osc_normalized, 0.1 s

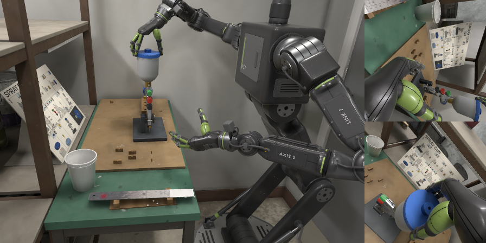R 446 -221 349, 0 -1 -100, 96 27 0, 92, tips 15 -6 125, 21 101 126, 4 103 126, -12 98 122, -28 106 101. L 335 105 177, 37 -89 28, -76 -11 64, 96, tips 15 13 123, 21 -106 124, 4 -107 125, -13 -107 122, -28 -104 102. Base. Camera 488 898 534, -16 -90 -40, -99 15 4

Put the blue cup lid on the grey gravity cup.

[-0.002, 0.001, -0.007, 0.000, 0.000, 0.000, -0.61, 0.000, 0.000, 0.000, 0.000, 0.000, 0.000, 0.000, 0.000, 0.000, 0.000, 0.000, 0.000, 0.000, 0.000, 0.000, 0.000, 0.000, 0.000, 0.000, 0.000, 0.000, -1.00, 0.000, 0.000, 0.000, 0.000, 0.000, 0.000, 0.000, 0.000, 0.000, 0.000, 0.000, 0.000, 0.000, 0.000, 0.000, 0.000, 0.000, 0.000]
